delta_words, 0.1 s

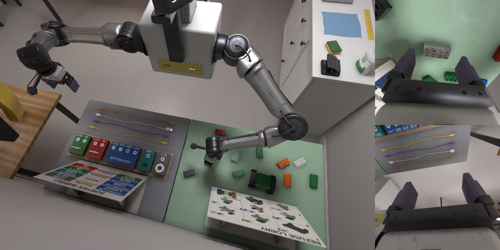R -574 675 522, 0 100 0, -97 0 23, 94. L 59 1046 301, 0 100 0, 49 0 87, 84. Camera 1110, -6 90 43, 100 7 0

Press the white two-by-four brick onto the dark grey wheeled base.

R right 0 L down 12 near 1 tipaway 0
